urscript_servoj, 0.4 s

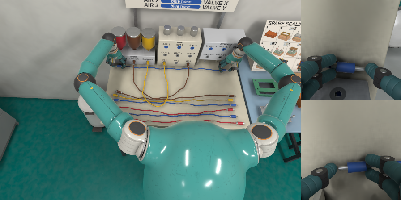R joints 97 66 -71 76 91 -80 -57, 620 -297 19, 10 5 -99, 2 100 5, 39, tips 0 -28 145, 12 28 146, -12 28 147. L joints 93 70 -67 67 93 -79 -72, 629 384 20, 12 -6 -99, 1 100 -5, 40, tips 0 29 145, 12 -28 147, -12 -28 146. Torso joints 414. Base. Camera -169 184 951, 51 -1 -86, 2 -100 2
servoj([1.6895, 1.1481, -1.2478, 1.3212, 1.5952, -1.3923, -0.9966]) # right
rq_move(177) # right
set_thumb([0.000, -0.028, 0.145]) # right
set_index([0.012, 0.028, 0.146]) # right
set_middle([-0.012, 0.028, 0.147]) # right
servoj([1.6149, 1.2266, -1.1768, 1.1739, 1.6202, -1.3861, -1.2652]) # left
rq_move(174) # left
set_thumb([0.000, 0.029, 0.145]) # left
set_index([0.012, -0.028, 0.147]) # left
set_middle([-0.012, -0.028, 0.146]) # left
set_torso([0.414])
set_base([0.000, 0.000, 0.0000])

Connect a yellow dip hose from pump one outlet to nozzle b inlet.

servoj([1.6770, 1.1812, -1.2430, 1.3883, 1.5922, -1.3865, -0.9632]) # right
rq_move(187) # right
set_thumb([0.000, -0.028, 0.146]) # right
set_index([0.012, 0.026, 0.147]) # right
set_middle([-0.012, 0.026, 0.147]) # right
servoj([1.5973, 1.2635, -1.1705, 1.2430, 1.6207, -1.3784, -1.2337]) # left
rq_move(238) # left
set_thumb([0.000, 0.013, 0.141]) # left
set_index([0.012, -0.015, 0.143]) # left
set_middle([-0.012, -0.016, 0.143]) # left
set_base([0.000, 0.000, -0.0001])
